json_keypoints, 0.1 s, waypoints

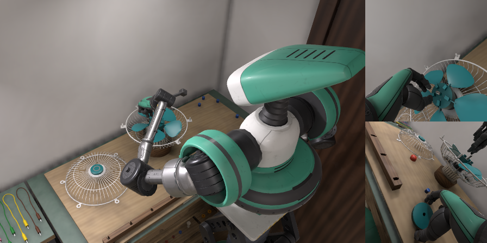R 299 -83 29, 0 1 -100, 87 49 1, 78, tips 15 0 124, 23 93 125, 6 93 125, -10 40 66, -22 39 59. L 552 20 210, 9 2 -100, -99 8 -9, 13, tips 16 -33 124, 24 -61 126, 6 -61 125, -10 -41 66, -21 -40 59. Base. Camera -349 637 1159, 56 -49 -67, -64 -77 4
{"right": {"points": [299.0, -84.6, 149.3, 256.2, -107.4, 29.1, 341.7, -59.1, 29.6], "thumb": [14.7, -0.2, 124.2], "index": [23.4, 93.0, 125.2], "middle": [6.2, 93.0, 125.0], "ring": [-9.7, 40.1, 65.5], "little": [-21.7, 38.9, 59.4]}, "left": {"points": [541.2, 17.3, 329.4, 535.6, 21.0, 208.5, 568.8, 18.3, 211.5], "thumb": [15.6, -32.7, 124.5], "index": [23.6, -60.8, 125.6], "middle": [6.3, -61.4, 125.1], "ring": [-9.8, -40.6, 66.3], "little": [-21.1, -39.5, 59.2]}, "base": [0.0, 0.0, 0.000]}

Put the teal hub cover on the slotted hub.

{"right": {"points": [298.3, -84.7, 150.0, 256.3, -106.9, 29.8, 339.8, -59.7, 30.2], "thumb": [14.8, 1.8, 124.2], "index": [23.5, 91.0, 125.2], "middle": [6.2, 91.0, 125.0], "ring": [-9.7, 40.2, 65.0], "little": [-21.5, 38.9, 59.4]}, "left": {"points": [541.0, 17.0, 328.9, 534.7, 20.6, 207.9, 569.2, 18.3, 211.0], "thumb": [15.4, -32.7, 124.5], "index": [23.6, -60.7, 125.6], "middle": [6.3, -61.3, 125.2], "ring": [-9.9, -40.6, 65.5], "little": [-20.8, -39.6, 59.2]}, "base": [0.1, 0.4, 0.000]}
